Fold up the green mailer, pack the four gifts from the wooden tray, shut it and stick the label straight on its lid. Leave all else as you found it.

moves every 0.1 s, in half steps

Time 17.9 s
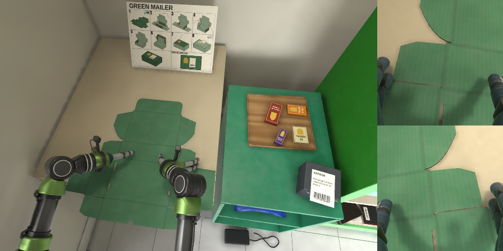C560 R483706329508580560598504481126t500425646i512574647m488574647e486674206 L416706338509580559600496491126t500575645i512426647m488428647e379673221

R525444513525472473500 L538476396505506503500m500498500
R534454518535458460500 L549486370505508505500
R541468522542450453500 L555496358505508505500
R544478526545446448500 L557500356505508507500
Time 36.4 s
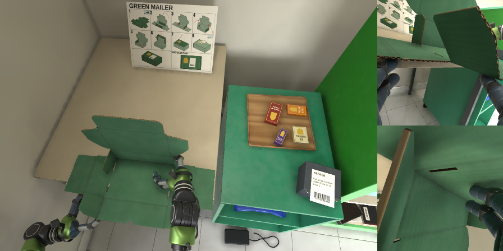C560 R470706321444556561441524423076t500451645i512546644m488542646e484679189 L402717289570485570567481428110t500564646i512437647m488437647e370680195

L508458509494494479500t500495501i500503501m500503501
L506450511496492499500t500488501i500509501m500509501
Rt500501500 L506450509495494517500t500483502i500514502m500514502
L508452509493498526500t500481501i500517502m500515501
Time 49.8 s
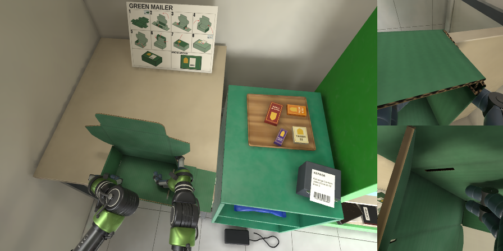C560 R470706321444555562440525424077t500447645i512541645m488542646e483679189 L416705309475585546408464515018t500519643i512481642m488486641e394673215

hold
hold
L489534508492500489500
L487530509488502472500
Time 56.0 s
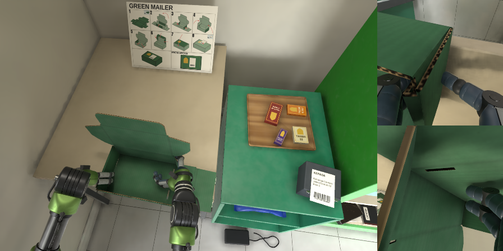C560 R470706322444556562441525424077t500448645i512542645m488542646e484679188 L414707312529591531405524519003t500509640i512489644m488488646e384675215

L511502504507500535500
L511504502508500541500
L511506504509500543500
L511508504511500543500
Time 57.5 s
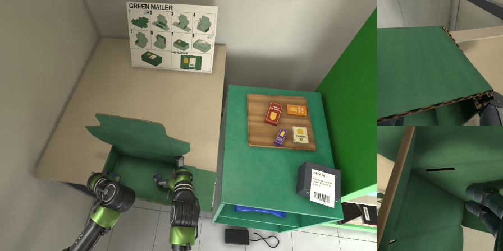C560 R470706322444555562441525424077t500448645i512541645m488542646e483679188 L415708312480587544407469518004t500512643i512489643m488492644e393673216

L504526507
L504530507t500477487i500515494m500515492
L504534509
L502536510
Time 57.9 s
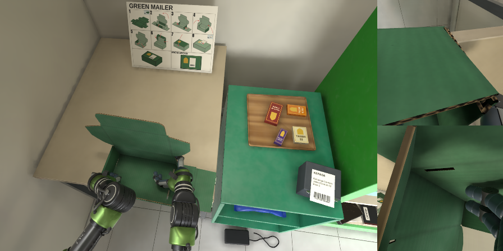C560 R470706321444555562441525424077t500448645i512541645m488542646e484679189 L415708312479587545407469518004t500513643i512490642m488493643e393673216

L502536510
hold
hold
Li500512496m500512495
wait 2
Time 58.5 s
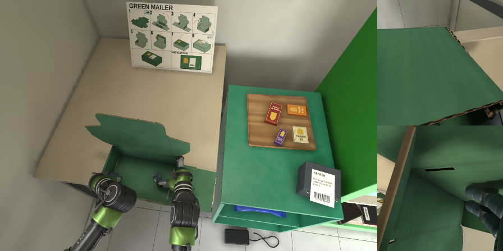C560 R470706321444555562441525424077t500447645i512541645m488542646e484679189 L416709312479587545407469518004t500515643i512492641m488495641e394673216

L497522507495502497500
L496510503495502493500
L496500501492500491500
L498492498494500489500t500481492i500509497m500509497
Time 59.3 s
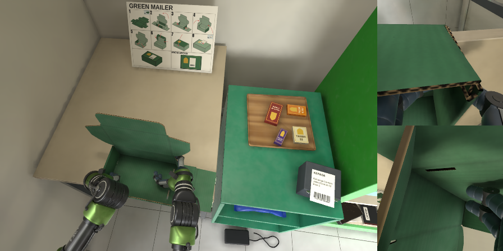C560 R470706322444556562441525424077t500449645i512542645m488542646e484679188 L416706312488591541404479519010t500516643i512488643m488491643e392674216

L502480508495500493500
L500468510493498495500i500501499
L498452513491498498500
L499440515487498498500m500503498
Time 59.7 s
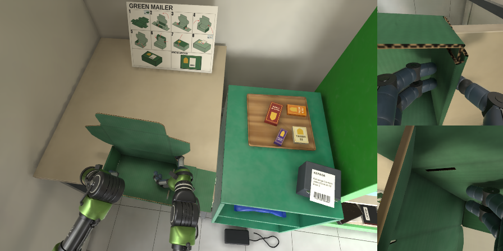C560 R470706322444556562441525424077t500449645i512542645m488542646e484679188 L416700313491592537403483519012t500518642i512487643m488489643e393672218

L499430516487498498500i500503498
L499428516487498498500t500502503i500494503m500494503
L499434515487498498500i500493503m500493504
L498448511489498498500t500500503i500494503m500492504
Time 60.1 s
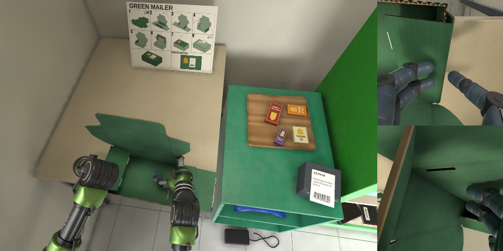C560 R470706322444556562441525424077t500449645i512542645m488542646e484679188 L415689315492595530403485520019t500519645i512482645m488485646e396669225

L500468508t500497501
Lt500496500i500498501
Lt500495500
Lt500495500
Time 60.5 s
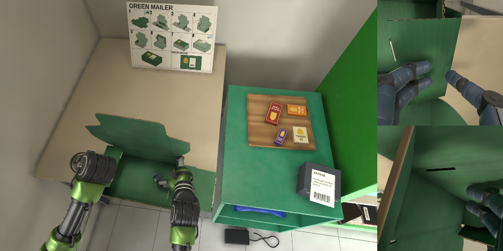C560 R470706322444556562441525424077t500449645i512542645m488542646e483679188 L415685315492596529403486519017t500516645i512480646m488483646e397667228

Lt500495500
Lt500495500
Lt500495500
Lt500495500
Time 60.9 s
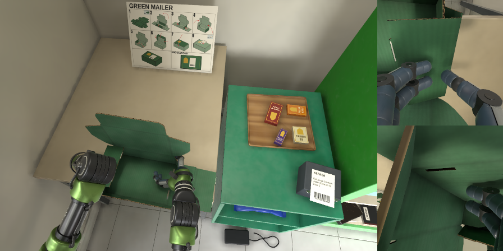C560 R470706322444556562441525424077t500449645i512542645m488542646e484679188 L415685315492595529403486519011t500509646i512480646m488483646e397667228

L501506506t500499500i500501500m500501500
L500508508t500489494i500509497m500510497
L500508510t500480488i500518494m500519493
Lt500474483i500523491m500523490
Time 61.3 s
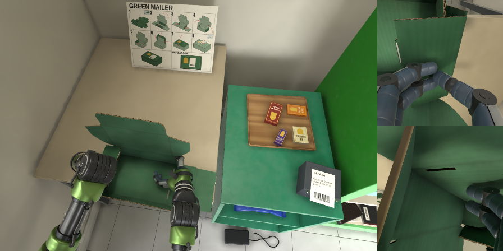C560 R470706322444556562441525424077t500449645i512542645m488542646e484679188 L415686316492596529403486519000t500497640i512490643m488492644e397667228

Lt500481487i500517493
Lt500489494i500510496m500511495
Lt500511507i500495504m500496503
Li500496504m500497504
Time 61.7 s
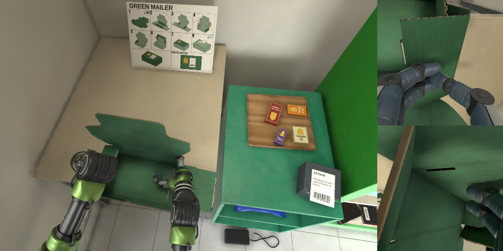C560 R470706322444556562441525424076t500449645i512542645m488542646e484679188 L415686316492595529403486519000t500497641i512492644m488492645e397667228

Lt500510506i500497504m500498503
Li500499502m500501501
L504502499503496493500t500516501i500489502m500492500
L506492491508488480500t500522500i500478502m500483500
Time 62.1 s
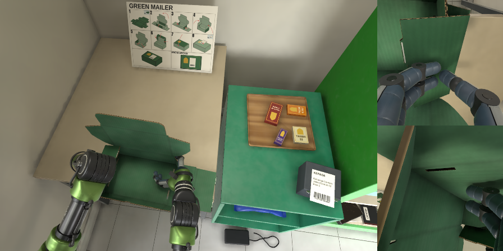C560 R470706322444556562441525424076t500449645i512542645m488542646e484679188 L415686316493595529403487519000t500507645i512492645m488491647e397667228

L508484480515482464500t500527500i500468501m500475500
L507480474521478453500t500528500i500461499m500472500
L506484470524476444500t500522500i500460496m500478500
L506492470524470438500i500468495
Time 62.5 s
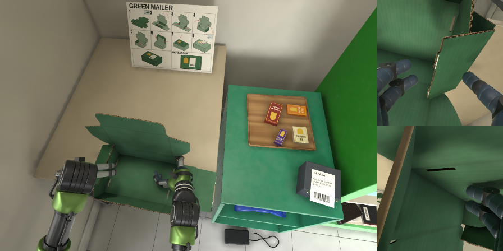C560 R470706322444556562441525424076t500449645i512542645m488542646e484679188 L417682312514590541401513506070t500542646i512449645m488460647e392671223

L506496468524464434500t500506500i500493499
L504496467520458429500i500509502
L502494467514454426500i500515504
L500492467507450423500
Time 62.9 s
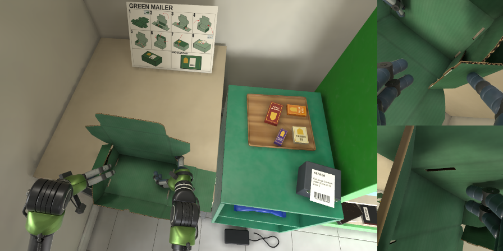C560 R470706322444556562441525424076t500449645i512542645m488542646e484679188 L418680306536573558415551487074t500545646i512452646m488456647e384676212

L500492469499446425500i500506501
L498494468493442424500
L498498468485440425500
L496500468480440429500t500502500i500501500
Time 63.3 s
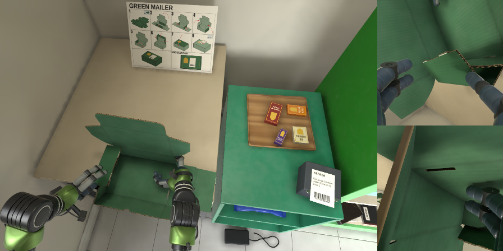C560 R470706322444556562441525424076t500449645i512542645m488542646e484679188 L418678301543558569453580462071t500544646i512455646m488456647e378678202

L498504470474442432500
L496504472469444437500
L495512475464446442500
L496518478459450447500
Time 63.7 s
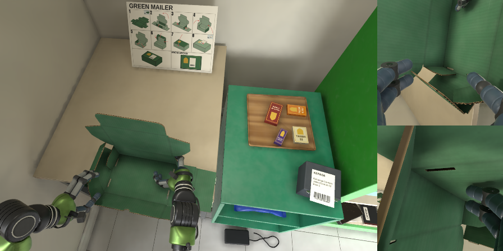C560 R470706322444556562441525424076t500449645i512542645m488542646e484679188 L417679295540555573499580440072t500545646i512456647m488456647e375679196

L497526484458456453500
L499530486457460458500
L498534492458466464500
L500540498461470467500
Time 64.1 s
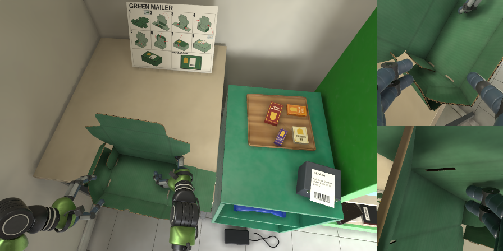C560 R470706322444556562441525424076t500449645i512542645m488542646e484679188 L416683293538562569529563428072t500545646i512456647m488456647e374680194

L499542506471476475500
L500540512483486485500
L501538514493494493500t500498500i500502500m500502500
L503536516t500492500i500506500m500506500
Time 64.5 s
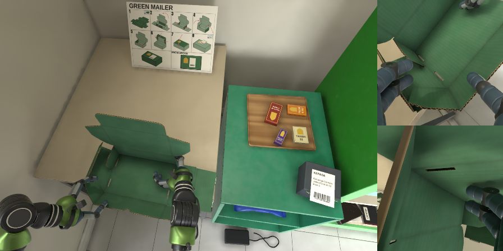C560 R470706322444556562441525424076t500449645i512542645m488542646e484679188 L416689293538566565543549424072t500545646i512456647m488456647e374680194

L507530517503494495500t500485498i500511499m500511499
L512520518512482489500t500476495i500519497m500519497
L518512517517472484500t500482497i500515498m500515498
L522508516521468482500t500508502i500496501m500496501
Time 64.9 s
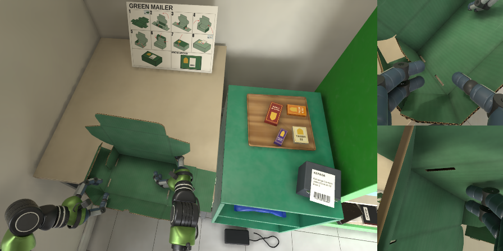C560 R470706322444556562441525424076t500449645i512542645m488542646e484679188 L418693296535560572553551432033t500523642i512473644m488473645e373680190

L524506516519470482500t500514503i500491502m500490502
L525508511513478485500
L528508507507486486500t500504500i500498500m500498500
L531510502500494488500
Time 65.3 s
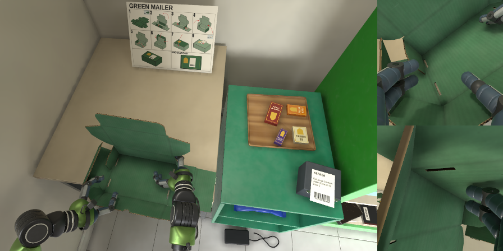C560 R470706322444556562441525424076t500449645i512542645m488542646e484679188 L422694298530551580565550443057t500538645i512464646m488463647e372680184

L535510501496500489500t500497500i500502500m500502500
L535512499492502489500t500493499i500505499m500505499
L533516500489504486500t500497500i500502500m500502500
L530518498488502480500t500492499i500507499m500507499
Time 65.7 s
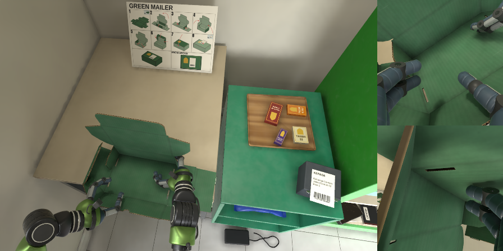C560 R470706322444556562441525424076t500449645i512542645m488542646e484679188 L428695297535552578568543441049t500533645i512467646m488467646e372680185

L524518499488502480500t500502501i500499501m500499501
hold
hold
L503504504
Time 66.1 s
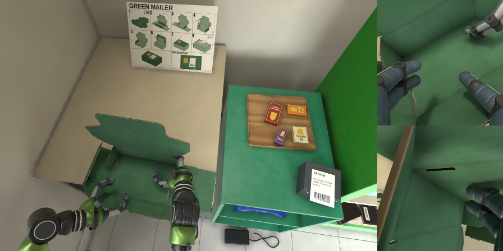C560 R470706322444556562441525424076t500449645i512542645m488542646e484679188 L430697297539553576571535439050t500534646i512467647m488466647e372680185

hold
hold
L493490487501500496500t500508500i500492500m500492500
L482476471504500489500t500516500i500484500m500484500
L467464447502504481500t500518500i500482500m500483500
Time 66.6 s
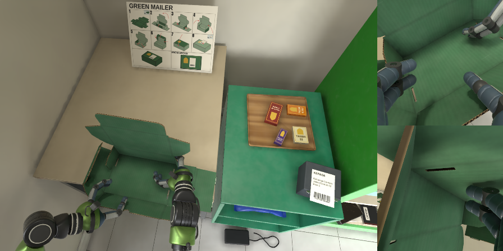C560 R470706322444556562441525424076t500449645i512542645m488542646e484679188 L428694294541550576572533439070t500544646i512457647m488457647e371680183

L454462434501510475500
L440476426495514466500m500494499
L430496426492518461500
L429520443489518455500
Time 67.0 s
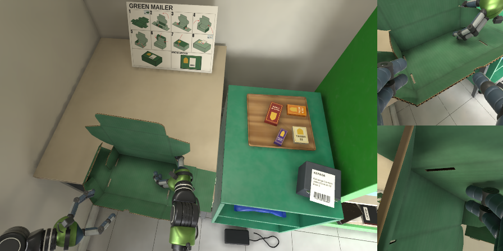C560 R470706322444556562441525424076t500448645i512542645m488542646e484679188 L419691281556543571572518433088t500553646i512448647m488448647e371678170

L432538465491518453500m500499500
L439554490498512449500
L442564507505504446500
L447570519507496445500
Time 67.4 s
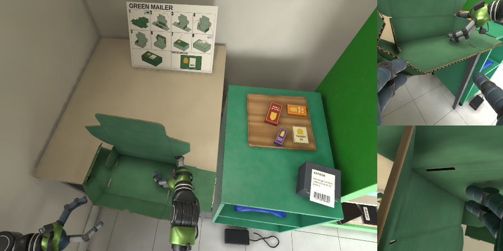C560 R470706322444556562441525424077t500448645i512542645m488542646e484679188 L409698278571525566569497428089t500553646i512448647m488447647e376678170

L450570526504492450500
L463568538502492459500
L477562549500492467500
L491550559499492476500
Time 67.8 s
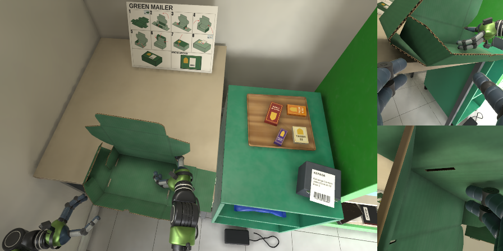C560 R470706322444556562441525424077t500448645i512542645m488542646e484679188 L403708284571506570569481430089t500553646i512448647m488447647e375679179

L500538561498490480500
L507516556493490483500t500496500i500503500m500503500
L511500547487490486500t500498500
L513484534480492490500t500499500i500501500m500501500
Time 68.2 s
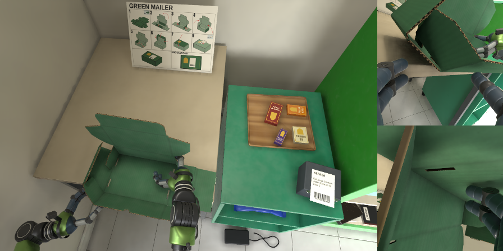C560 R470706322444556562441525424077t500448645i512542645m488542646e484679188 L403711292568501573570473434085t500551646i512449647m488449647e373680187

L515478524478494492500t500491500i500507500m500508500
L513478514479498498500t500497500i500503500m500503500
L512480510484502501500t500494500i500504500m500505500
L509484506487504505500t500484498i500513499m500513499
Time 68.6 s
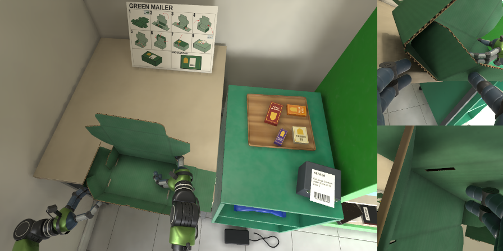C560 R470706322444556562441525424077t500448645i512542645m488542646e484679188 L405707294567508574571464439076t500547646i512453647m488453647e373680186

L509486506489504504500t500480498i500516499m500516499
L507488507489504504500t500472494i500523497m500523497
L507488507489504504500t500483496i500514498m500513498
L507488507486504503500t500488498i500513498m500511499
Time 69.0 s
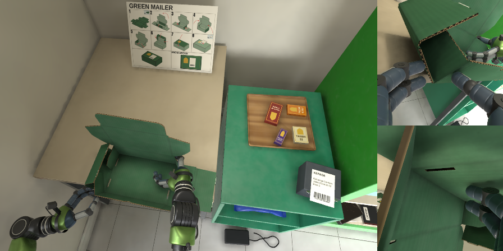C560 R470706322444556562441525424077t500448645i512542645m488542646e484679188 L406705295569515571570462440031t500522642i512473645m488475644e373680185

L509488506486502503500t500497501i500506500
L510490508484502501500t500502502i500502500m500500501
L512490508484502499500t500508503i500497501m500495502
L512490508482502500500t500512503i500494501m500491502
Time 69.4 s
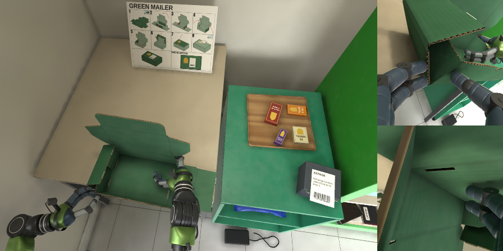C560 R470706322444556562441525424076t500448645i512541645m488542646e484679188 L407703295570522568569457442032t500524643i512474645m488475646e373680185

L512490508479500498500t500508503i500497502m500496502
L512490508477500496500t500505502m500499500
L512492508476500493500t500501501i500500501
L512494508474500493500t500496499i500504499m500504499
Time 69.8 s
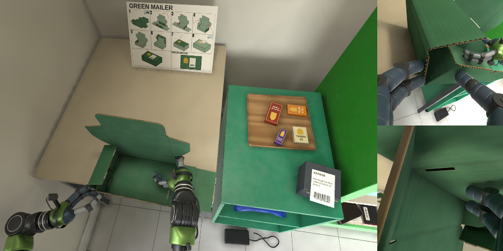C560 R470706322444556562441525424076t500448645i512541645m488542646e484679188 L409701295571529565568448448040t500529645i512470647m488473646e373680185

L512494508474498491500t500495499
L510494508471500487500t500495499i500505499m500504500
L508494509468500484500t500496499
L506494509467502480500
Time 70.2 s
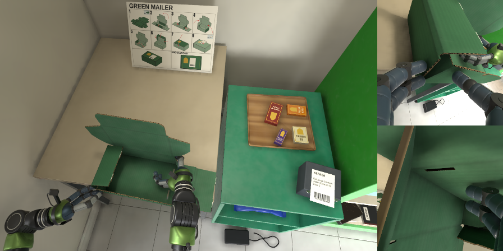C560 R470706322444556562441525424076t500448645i512541645m488542646e484679188 L410700296573534559564436458034t500524644i512475646m488473647e373680186

L508496509467502478500
L508500509472502471500m500505499
L507502507479500465500
L507506507485498464500t500498500i500502499m500507498
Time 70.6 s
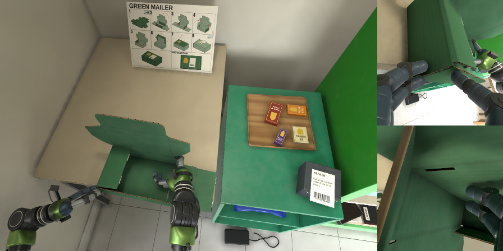C560 R470706322444556562441525424076t500448645i512541645m488542646e484679188 L410700296579530554552421468032t500523644i512475646m488472647e372680189

L507506505489498467500
L509506506494498479500t500496500i500504500m500508499
L509504506t500495499i500503500m500509499
Lt500498500
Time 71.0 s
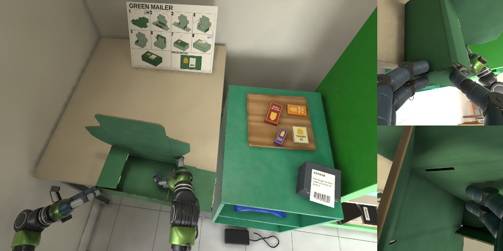C560 R470706322444556562441525424077t500448645i512541645m488542646e483679188 L411700296581523554543415471025t500520644i512477646m488479645e372680190

Lt500501500i500501500m500501500
L505504505498500498500t500498500i500504500m500502500
Lt500497500m500502500
Lt500496499i500505499m500503500
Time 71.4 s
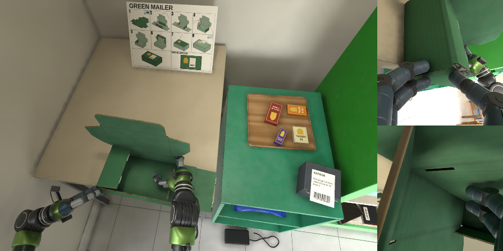C560 R470706322444556562441525424077t500448645i512541645m488542646e484679188 L411700296581522554542414472023t500520644i512477646m488481645e372680190

Lt500494499i500506499m500504500
Lt500494498i500507498m500504499
L505502505501498496500t500493498i500508498m500504499
L505498503500496492500t500494498i500509498m500504499
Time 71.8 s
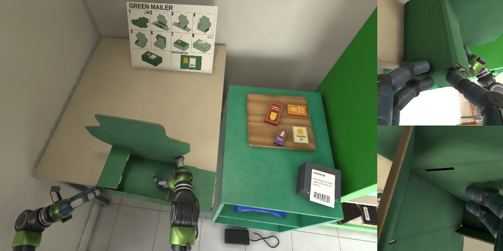C560 R470706322444556562441525424077t500448645i512541645m488542646e484679188 L411700296581521554542414472017t500516643i512478646m488486644e372680190

L505490503501494485500t500496500i500508499m500501500
L505482503498492482500t500502501i500504499m500496501
L507476505493488483500t500510503i500499500m500491502
L509474506485486489500t500513503i500499500m500490502
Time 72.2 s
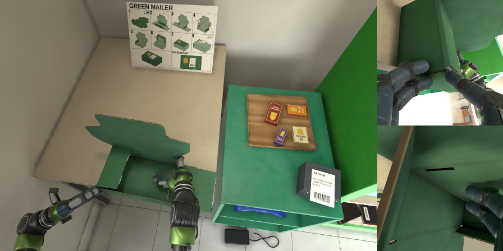C560 R470706322444556562441525424077t500448645i512541645m488542646e484679188 L411696296580516558535410475023t500518644i512475647m488482645e373680187

L512478508478486500500t500510502
L513482512471484508500i500502500m500494501
L513486512466484515500i500504499
L513488514465484517500i500506499m500498501
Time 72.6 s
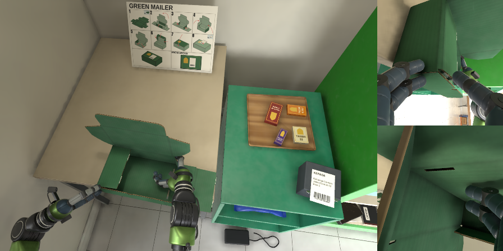C560 R470706322444556562441525424076t500448645i512541645m488542646e484679188 L412694297575527561540409491036t500525645i512471647m488474646e373680181

L511492514465486519500i500508499
L511494514465490519500i500505498m500499500
L511496514465492521500t500496499i500506498m500503499
L511496516464494522500t500492498i500508498m500507498
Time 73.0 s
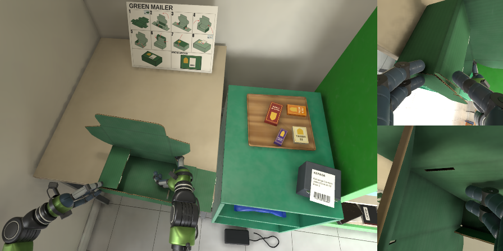C560 R470706322444556562441525424076t500448645i512541645m488542646e484679188 L413693298565550557551415515035t500524645i512471647m488472647e373679178

L511498516464494522500t500489497i500511498m500510498
L511498514464494524500t500491497i500511498m500511498
L513500514466494525500t500507502i500503500m500501501
L515500513469496529500i500503500
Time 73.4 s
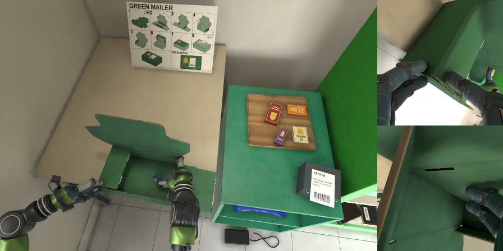C560 R470706322444556562441525424076t500448645i512541645m488542646e484679188 L414693300556569547561428533027t500519644i512473647m488476646e373680182

L515504513469498531500i500503500
L513506514469500531500
L513508512469502531500i500505499
L513510512470502533500m500501500
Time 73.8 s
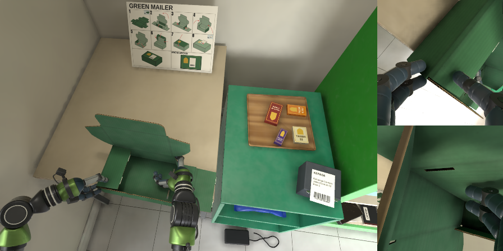C560 R470706322444556562441525424076t500448645i512541645m488542646e484679188 L415693301544582536571444542035t500526646i512473647m488475647e373680191

L513512512470502533500i500506499
L513514512472504534500
L510516510472504534500i500506499m500501499
L510516510473506536500i500504499m500502499
